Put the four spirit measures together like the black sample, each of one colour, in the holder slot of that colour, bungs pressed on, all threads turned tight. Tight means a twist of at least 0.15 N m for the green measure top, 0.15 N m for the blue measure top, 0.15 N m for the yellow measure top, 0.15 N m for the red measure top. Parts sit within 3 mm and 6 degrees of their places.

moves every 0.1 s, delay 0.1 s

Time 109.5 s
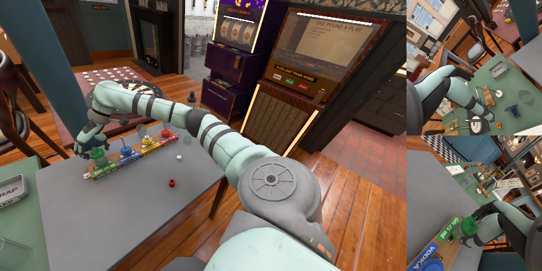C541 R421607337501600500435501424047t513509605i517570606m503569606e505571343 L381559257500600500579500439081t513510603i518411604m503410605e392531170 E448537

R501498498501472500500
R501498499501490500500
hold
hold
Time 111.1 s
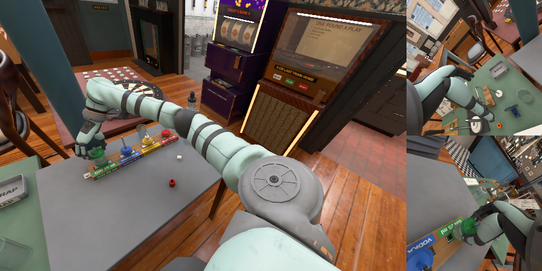C541 R421607336501600501450501413033t513516604i518562605m503562606e500570341 L381559257500600500579500439081t513510603i518411604m503410605e392531170 E448537

R502498500500547501500
R502499500501548501500
R501499499501548501500
R501499499500548501500e507495504
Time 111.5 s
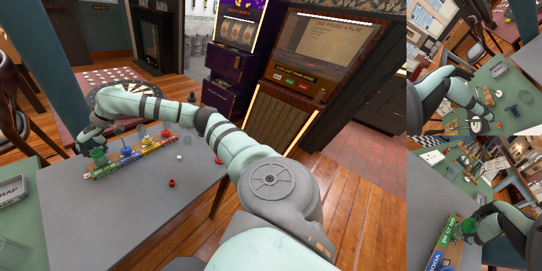C541 R421607336501600501406502465033t513516604i518562605m503562605e514571347 L381559257500600500579500439081t513510603i518411604m503410605e392531170 E448537

R501499500500548501500
R501499500500548500500
R501499500501548500500
R501499500501548500500
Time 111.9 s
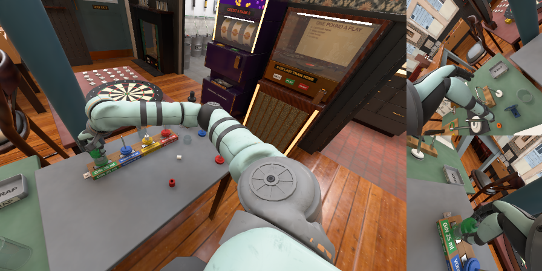C541 R421607336501600500407501537033t513516604i518562605m503562605e515568347 L381559257500600500579500439081t513510603i518411604m503410605e392531170 E448537

R501499500501548500500
R501499500502548500500
R501499500502548499500
R502499500501545499500
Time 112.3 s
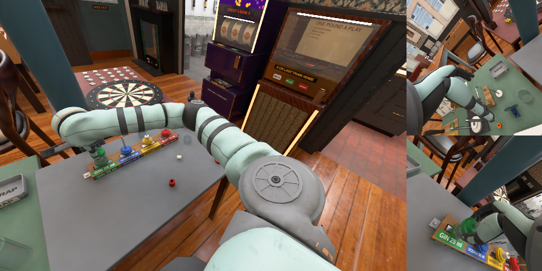C541 R421607336500600500456500590033t513516604i518562605m504562605e502565343 L381559257500600500579500439081t513510603i518411604m503410605e392531170 E448537

R502498501501527500500
R502498501502509500500
Rt501518496i499489498m500492498
Rt500515497i499491498m500493498
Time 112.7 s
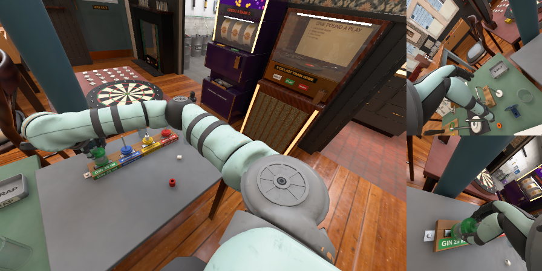C541 R421607336500600501497499600033t513516604i518562605m504561605e493561338 L381559257500600500579500439081t513510603i518411604m503410605e393531170 E448537

Rt500512498i500493499m500495499
R501499500500499500500t500504500i500498500m500498500
R501499500500498500500t501500500i500501500m500501500
R502499500500497500500t500499500i500501500m500501500
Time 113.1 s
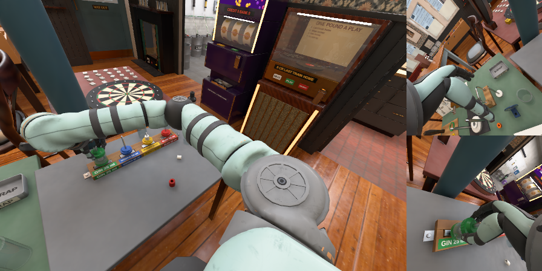C541 R421606336500600501496499600034t513515605i518562605m503562606e493561338 L381559257500600500579500439081t513510603i518411604m503410605e392531170 E448537

R502499500500495500500t500499500i500502500m500502500
R502499500500488500500t499498500i500502500m500503500
R501498500500479499500t499495500i500506500m500506500
R501498500499467500500t499495500
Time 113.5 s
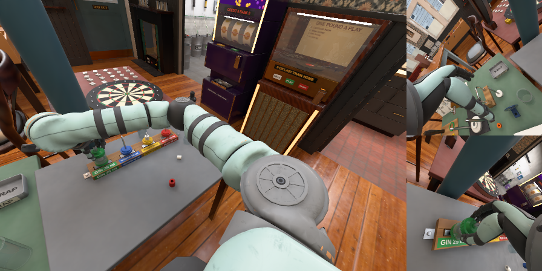C541 R421607336501600501486499599039t514513605i518564605m503564606e495562339 L381559257500600500579500439081t513510603i518411604m503410605e392531170 E448537

R502498499499456500500i500503500
R502498499500452500500t500499500
R501498499499451500500
R501498500499451501500
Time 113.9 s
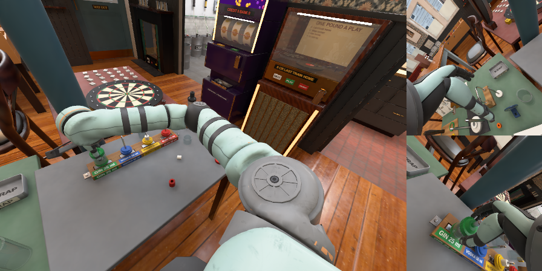C541 R421606336502600501432501573048t513509605i518569605m503569606e507568345 L381559257500600500579500439081t513510603i518411604m503410605e392531170 E448537

R501499500499451501500
R501499500499451500500
R501498500498452500500
R501498500498452500500
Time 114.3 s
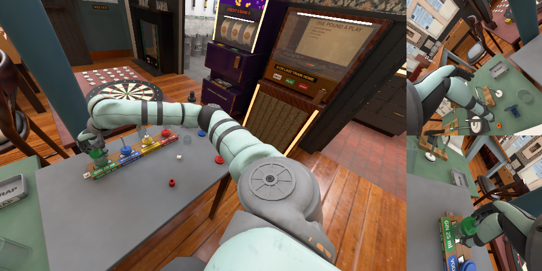C541 R421607336502600502400502506047t513509605i518569605m503569606e516570347 L381559257500600500579500439081t513510603i518411604m503410605e392531170 E448537

R501498499499452500500
R500498499499452500500
R500498499499451500500
R501498498499451500500
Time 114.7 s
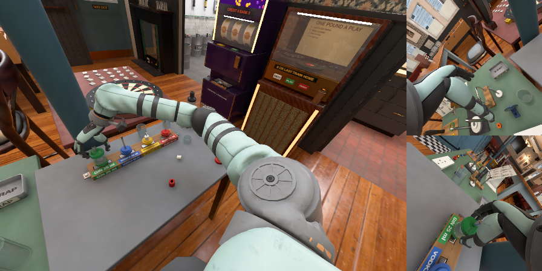C541 R421606336501600501422502437047t513509605i518569605m503569606e509571345 L381559257500600500579500439081t513510603i518411604m503410605e392531170 E448537

R501498498499455500500
R501498498500472499500
R501498499501490499500
hold
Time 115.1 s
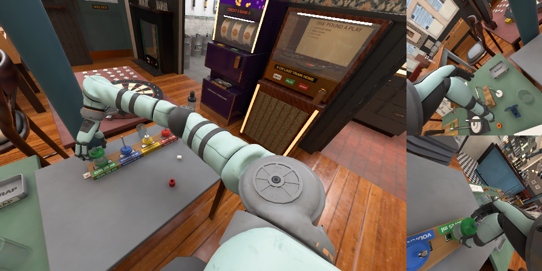C541 R422606336500600500472500404047t513509605i518569605m503569606e494568337 L381559257500600500579500439081t513510603i518411604m503410605e392531170 E448537

hold
R502499499t500502500i500497500m500496500
R501499498500501500500t500505500i500495500m500494500
R501499499500502500500
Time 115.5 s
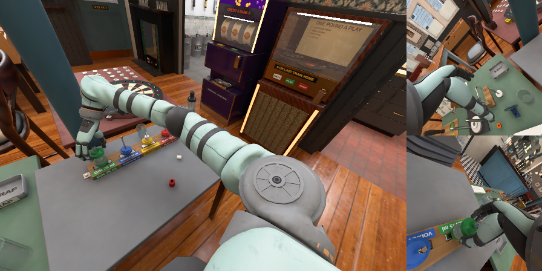C541 R421606336501600500474501404047t513509605i518568605m503568606e493567337 L381559257500600500579500439081t513510603i518411604m503410605e392531170 E448537

Rt500505500i500495500m500494500
R502499499500501501500t500504500i500495500m500494500
R502499499500502501500t500504500i500495500m500499499
R502499500500505500500t500501500i500499500m500498499
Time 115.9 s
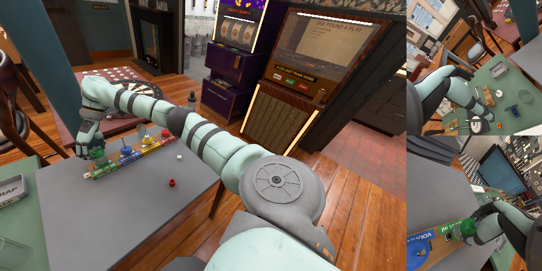C541 R421607336500600500472500404037t513513605i518563605m503563606e494568338 L381559257500600500579500439081t513510603i518411604m503410605e392531170 E448537

R502499500500508500500t500509498i499496499m501496498
R501499500500514500500t501517497i499491498m501492498
R501499500500523500500t502522495i499487497m501491498
R502499500501534500500
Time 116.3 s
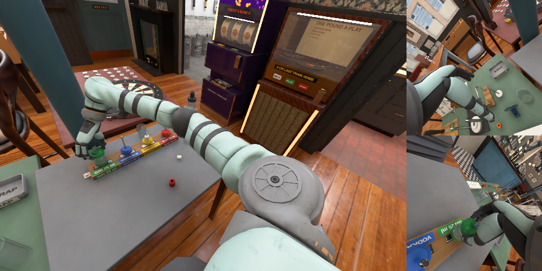C541 R421607336500600500459501409035t512515605i518561605m503562605e498569340 L381559257500600500579500439081t513510603i518411604m503410605e392531170 E448537

R502499500501543501500t503521495i499487497m500490498
R502499500500547501500m500490497
R502499500500548501500i499486497
R502499500500547501500
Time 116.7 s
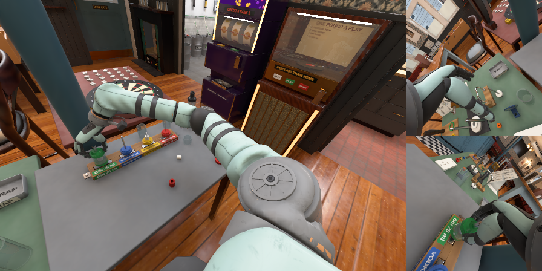C541 R421607336501600501414501449033t512516604i518561605m503562606e512571346 L381559257500600500579500439081t513510603i518411604m503410605e392531170 E448537

R502499500500547501500e508495503
R501499500500548501500
R501499500500548501500
R501499499500548500500
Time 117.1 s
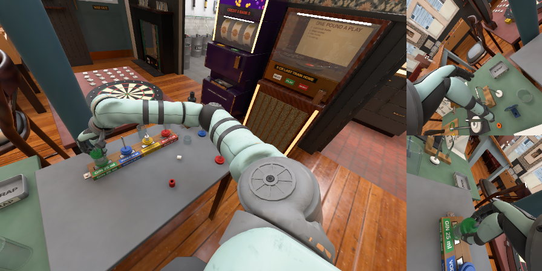C541 R421607336500600500402500519033t513516605i518561605m503562605e516568348 L380559257500600500579500439081t513510603i518411604m503410605e392531170 E448537

R501499500501548500500
R501499500501548500500
R502499500501548500500
R502499500501548499500
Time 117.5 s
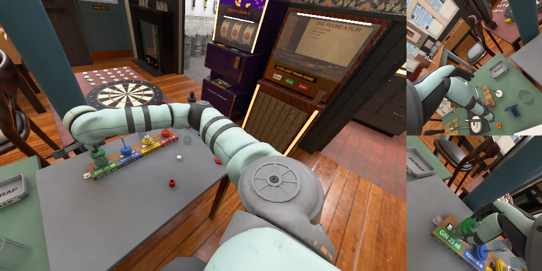C541 R421607336500600500440500580033t514515605i518561605m503561605e506566345 L381559258500600500579500439081t513510603i518411604m503410605e392531170 E448537

R501499500501544499500
R501498499501527500500
R502498500501510500500
R502498500
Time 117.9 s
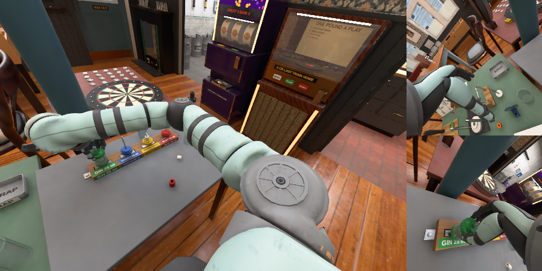C541 R421607336499600500495500600033t514515605i518561605m503561605e494561339 L381559258500600500579500439081t513510603i518411604m503410605e392531170 E448537

hold
Rt500516497i500490498m500494499
R501499500500499500500t500505499i500497499m500498499
R501499500500498500500t500499500i500501500m500501500
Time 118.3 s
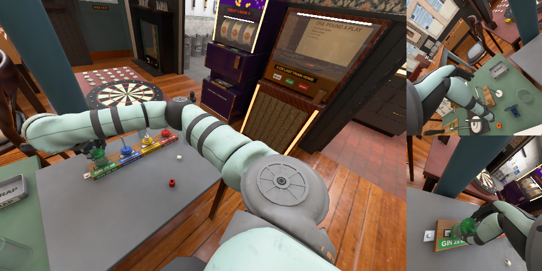C541 R421607336500600501496499600033t514515605i518561605m503561605e493561338 L381559257500600500579500439081t513510603i518411604m503410605e392531170 E448537

R502498500500496500500t500499500i500501500m500501500
R502498499500494500500t500499500i500502500m500502500
R502498499500488500500t500498500i500502500m500502500
R501498500500479500500t500495500i500506500m500506500
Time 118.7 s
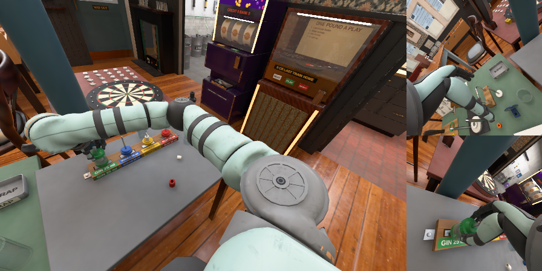C541 R421607336500600501491499600037t514513605i518563605m503563606e494562339 L381559257500600500579500439081t513510603i518411604m503410605e392531170 E448537

R501499500500467499500t499495500i500507500
R501499499500457500500t499497500i500505500m501504500
R502498499499452500500t499500500i500502500
R502498500499451500500
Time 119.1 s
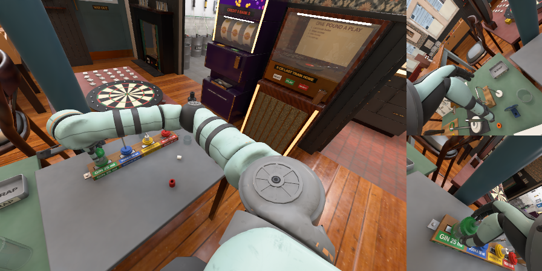C541 R421607336501600501446500584048t513509605i518569605m503568606e504567344 L381559257500600500579500439081t513510603i518411604m503410605e392531170 E448537

R501498500499451501500
R501498500500452501500
R501498500499452500500
R501498500499452500500
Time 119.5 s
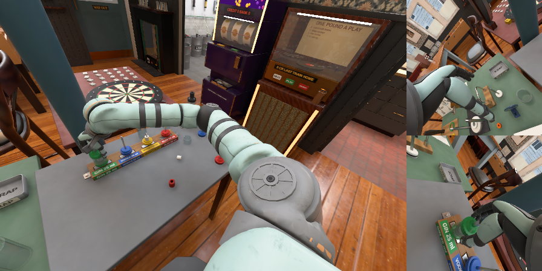C541 R421607336501600501403500525047t513509605i518570605m504569606e515569347 L380559257500600500579500439081t513510603i518411604m503410605e392531170 E448537

R501498500499452501500
R501499499499452500500
R500499499499451500500
R500498499499451500500
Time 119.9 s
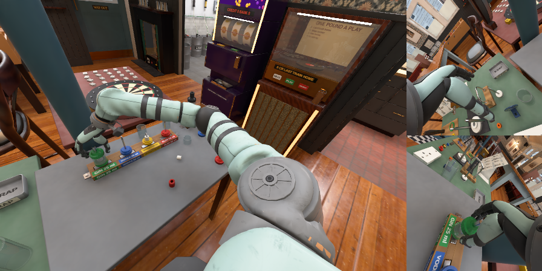C541 R421607336501600501412501453047t513510605i518570605m504569606e513571346 L380559257500600500579500439081t513510603i518411604m503410605e392531170 E448537

R501498498500452499500
R501497498500455499500
R501497499500472500500
R501498499501490500500
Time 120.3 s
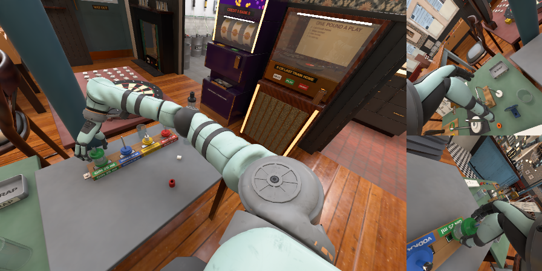C541 R421607336500600500465500406047t513510605i518570605m504569606e496568339 L381559257500600500579500439081t513510603i518411604m503410605e392531170 E448537

hold
hold
Rt500503500i500498500m500497500
R501499499500501500500t500505500i500495500m500495500
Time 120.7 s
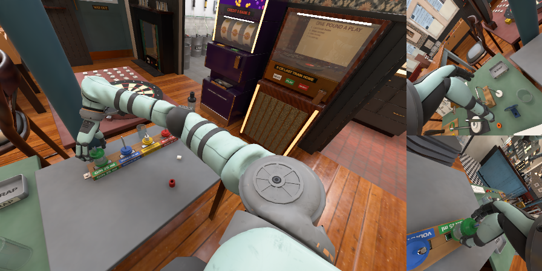C541 R421607336500600500474500404047t513510605i518570605m504569606e494567337 L381559257500600500579500439081t513510603i518411604m503410605e392531170 E448537

Rm500495500
R501499500500502500500t500504500i500495500m500495500
Rt500504500i500494500m500494500
R502499499500502500500t500504500m500494500
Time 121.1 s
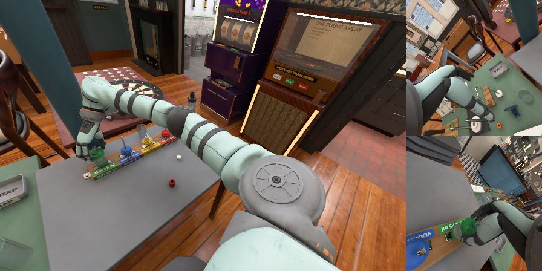C541 R421607336500600500472500404038t513514605i518565606m504564606e494568337 L381559257500600500579500439081t513510603i518411604m503410605e392531170 E448537

R502499499500504500500t500501500i500499500m500499500
R502499500500508500500t500510498i500496499m500498499
R501499500500515500500t501518496i499491498m500496498
R501499500500523500500t502522495i499487497m500493498
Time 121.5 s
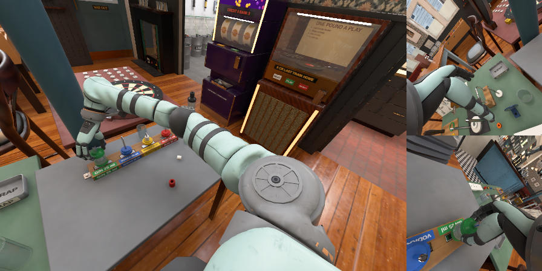C541 R421607336500600500465500406036t513514605i518563606m504562606e496568339 L381559257500600500579500439081t513510603i518411604m503410605e392531170 E448537

R501499500500534500500t502520495m500492497
R502499500500542500500t502521495i499486497m500490497
R502499499500546501500
R501499500501547501500
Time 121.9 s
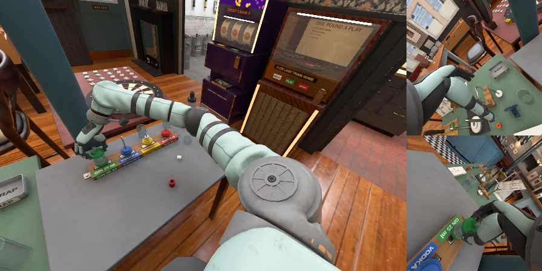C541 R421607336501600501425501434033t513516604i518562605m503562605e508571344 L381559257500600500579500439081t513510603i518411604m503410605e392531170 E448537

R501499500500547501500
R501499500500547501500
R501499500500546500500
R501499500500546500500e489498497
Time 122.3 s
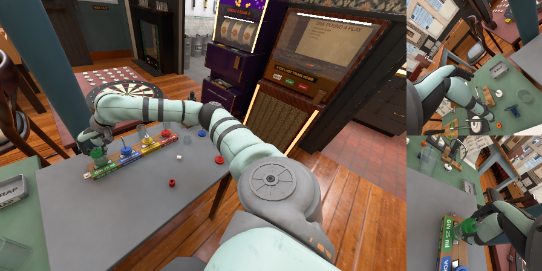C541 R421607336501600500400501500033t513516604i518561605m503562605e516567348 L380559258500600500579500439081t513510603i518411604m503410605e392531170 E448537

R501499500501547500500
R501499500501547500500
R501500500501547500500
R502499500501548500500
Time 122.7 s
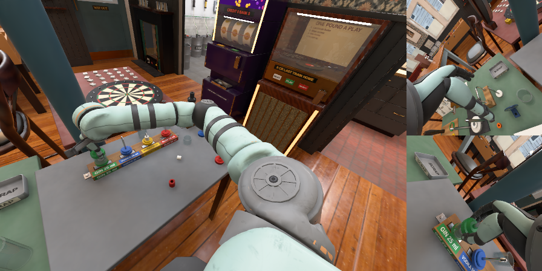C541 R421607336500600500424501565033t513516604i518561605m503561605e509566346 L380559258500600500579500439081t513510603i518411604m503410605e392531170 E448537

R502499500501548500500
R501499500501544499500
R501499500501527499500
hold
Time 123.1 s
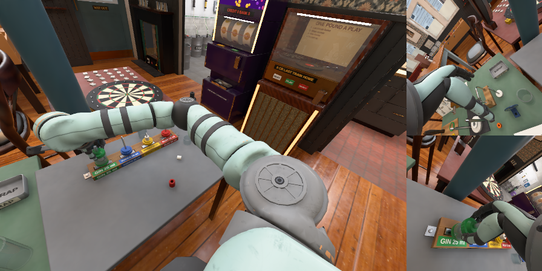C541 R421607337500600500485500599033t513516605i518561605m503561605e495562340 L380559258500600500579500439081t513510603i518411604m503410605e392531170 E448537

Rt501518496i500489498m501493499
Rt500516497i500490498m501494499
Rt500513498i500492499m501495499
R502499500500499500500t500504499i499497499m500498499
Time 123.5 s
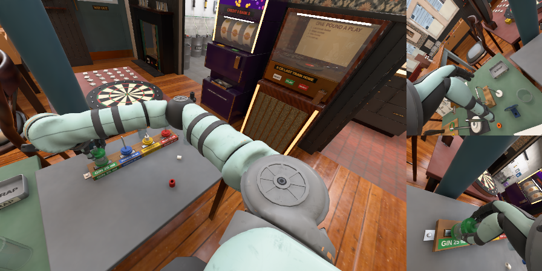C541 R421607337500600501493499600033t513516605i518561605m503562606e493561339 L381559257500600500579500439081t513510603i518411604m503410605e392531170 E448537

R501499499500498500500t500499500i499500500m499500499
R501499500500497500500t500499500i499501500m499501500
R502499500500495500500t500499500i500502500m500502500
R502499500500488500500t500499500i500503500m500503500
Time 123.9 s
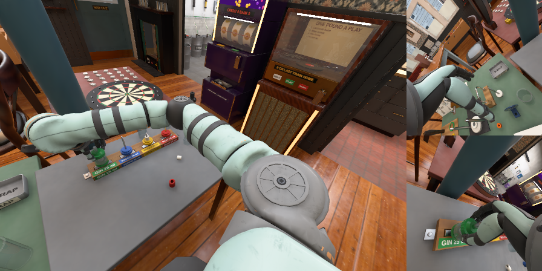C541 R421607336501600500490500599037t513513605i518562605m503562605e494561339 L381559258500600500579500439081t513510603i518411604m503410605e392531170 E448537

R502499500500479500500t500496500i500506500m500506500
R502498500500467500500t500495500i500506500m500506500
R502498499499457500500t500496500i500504500
R501498499499453500500t500499500
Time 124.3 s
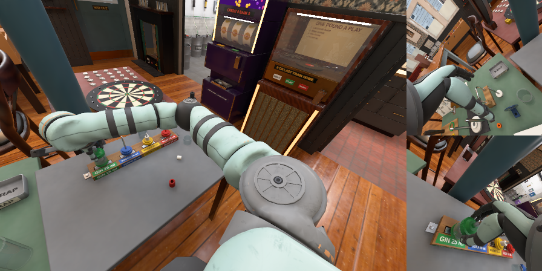C541 R421607336501600501459500591045t513510605i518567606m503567606e501564342 L381559257500600500579500439081t513510603i518411604m503410605e392531170 E448537

R501498500499452501500
R501498500499452501500
R501498500499452500500
R501499500499452500500
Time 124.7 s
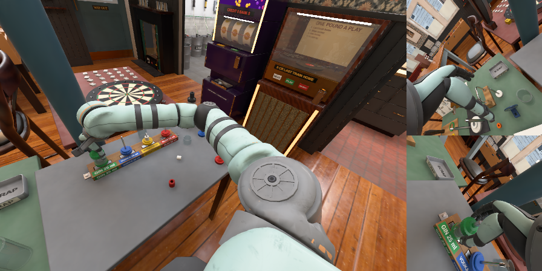C541 R421607336501600501408501540048t513509605i518569605m503569606e514568347 L380559257500600500579500439081t513510603i518411604m503410605e392531170 E448537

R501498500499452501500
R501498500499452501500
R501498499499452500500
R500498499499452500500
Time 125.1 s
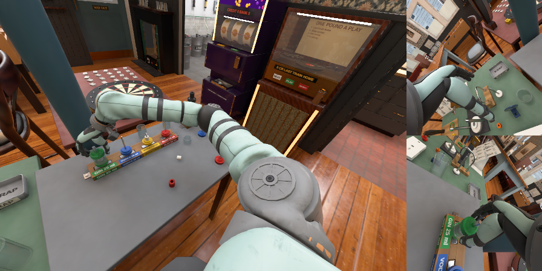C541 R421607336501600501405501468048t513509605i518569605m503569606e515570347 L380559258500600500579500439081t513510603i518411604m503410605e392531170 E448537

R500498499499452500500
R501498498499453499500
R501498498500456499500
R501498498500472500500
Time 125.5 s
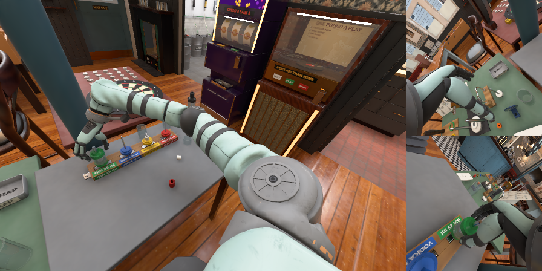C541 R421607336500600500451500413048t513509605i518569605m503569606e500569341 L380559257500600500579500439081t513510603i518411604m503410605e392531170 E448537

hold
hold
hold
Rt499503500i500497500m500497500
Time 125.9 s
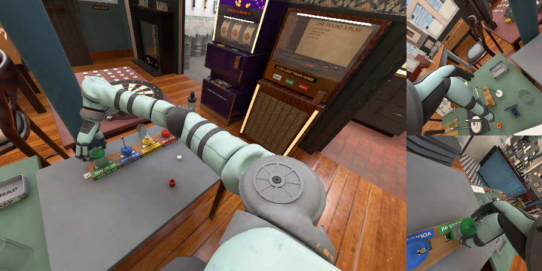C541 R421607336500600500474500404048t513509605i518569605m503569606e494567337 L381559257500600500579500439081t513510603i518411604m503410605e392531170 E448537

Rt499505500i500495500m500495500
R501499500501501500500t500505500m500495500
Rt500505500i500495500m500494500
R502499499500502500500t500504500i500495500m500494500
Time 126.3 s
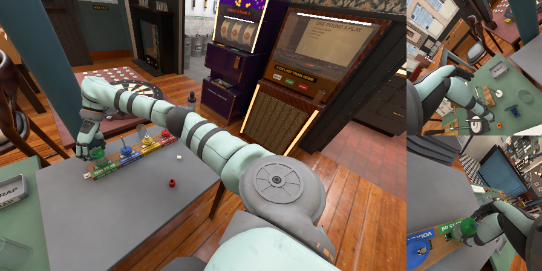C541 R421607336500600501473501404040t513513605i518565606m503565606e494567337 L381559257500600500579500439081t513510603i518411604m503410605e392531170 E448537

R502499499500503500500t500504500i500495500m500497500
R502499500500504500500t500504499i500497499
R502499500500507500500t501513497i500493498m501497498
R502499500500515500500t502520495i500489497m501494497
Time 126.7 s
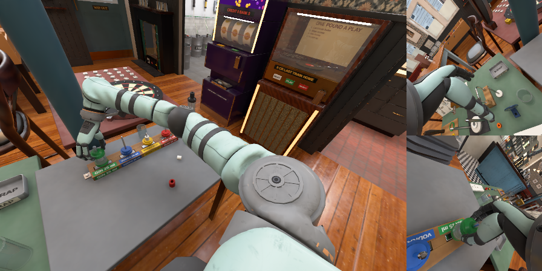C541 R421607336500600501469501405036t512514605i518562606m503563606e495568338 L381559257500600500579500439081t513510603i518411604m503410605e392531170 E448537

R502499500500523500500t503521495i499487497m501493497
R502498500501533501500i499486497m500492498
R502498500501542501500
R502498500500546501500
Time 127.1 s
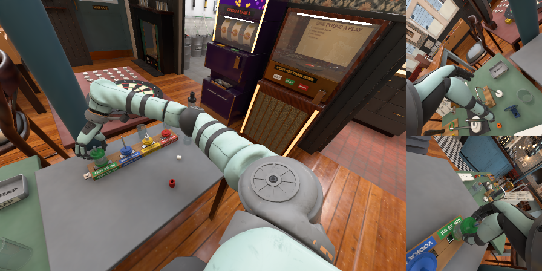C541 R421607336501600502438502421033t512516604i518562605m504563605e505570343 L381559257500600500579500439081t513510603i518411604m503410605e392531170 E448537

R501499500500546501500
R501499500500546501500
R501499500500546501500
R501499499500546501500
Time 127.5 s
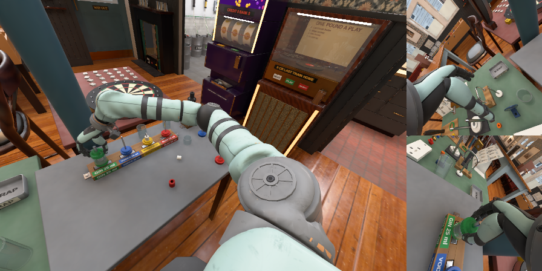C541 R421607336501600501402501480033t512516604i518562605m503562605e516568348 L380559257500600500579500439081t513510603i518411604m503410605e392531170 E448537

R501499499500547501500
R501499500501547501500
R501498500501546500500
R501498500501546500500
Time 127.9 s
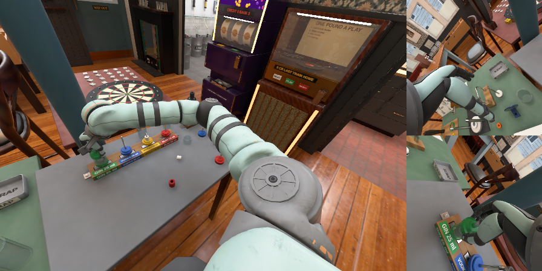C541 R421608336500600500413500549033t513516604i518562605m503562605e513565348 L380559258500600500579500439081t513510603i518411604m503410605e392531170 E448537

R501499500501547500500
R501499500501547500500
R501498500502544500500
R501498500502527500500
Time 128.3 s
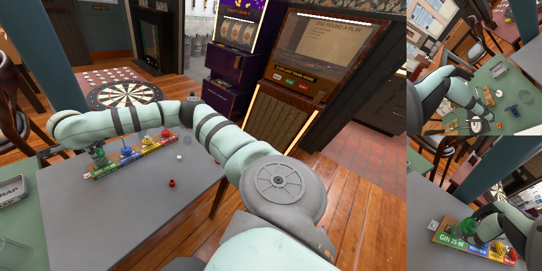C541 R421608337500600500465500594033t513516604i518562605m503562605e500562342 L380559258500600500579500439081t513510603i518411604m503410605e392531170 E448537

R502498500
hold
Rt505520495
Rt504515497i499490498m500495499
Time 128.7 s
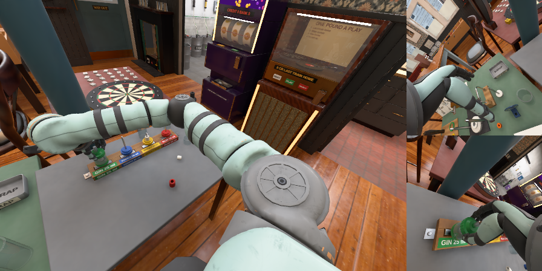C541 R421607336500600501488499599033t511516604i518562605m503562605e494560339 L381559257500600500579500439081t513510603i518411604m503410605e392531170 E448537

Rt501505500i500497500m500498500
R501498500500499500500t499500500i500501500m500501500
R501498500500497500500t499499500i500501500m500501500
R502499500500495500500t499499500i500502500m500502500
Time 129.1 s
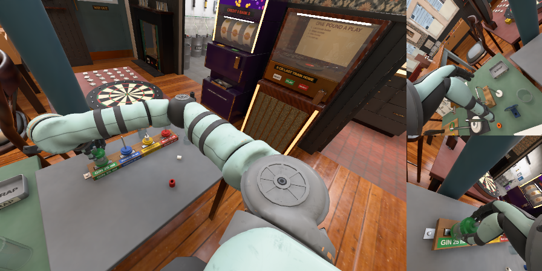C541 R421607337500600501487499599035t512515605i518562605m503562605e494560339 L381559257500600500579500439081t513510603i518411604m503410605e392531170 E448537

R502498500500488500500t500498500i500502500m500503500
R502498500500479500500t500495500i500505500m500506500
R502499500500470500500
R502499500499463500500t501497500
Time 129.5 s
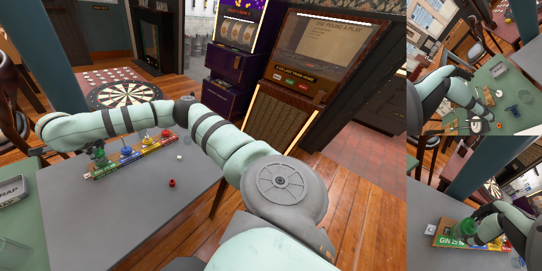C541 R421607337500600501468499595040t512513605i518565605m503566605e499562342 L381559257500600500579500439081t513510603i518411604m503410605e392531170 E448537

R501498500499460500500
R501498500500463500500i499501500m501500500
R501498500500477500500
hold
